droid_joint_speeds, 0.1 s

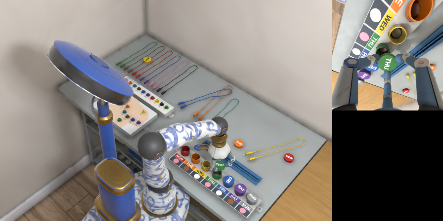R joints -13 -20 -29 132 -16 60 -16, 303 -125 83, 8 -10 -99, 99 14 7, 41, tips 0 -28 145, 24 14 145, -26 14 145. Torso joints 346. Base. Camera -616 -625 1487, 52 46 -73, 68 -74 2

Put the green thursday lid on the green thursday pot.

[-0.15, -0.19, -0.15, 0.08, -0.15, 0.09, 0.09, 0.81, 0.000, 0.000, 0.000, 0.000, 0.000, 0.000, 0.000, 0.000, 0.000, -0.002, 0.000, 0.000, 0.00]
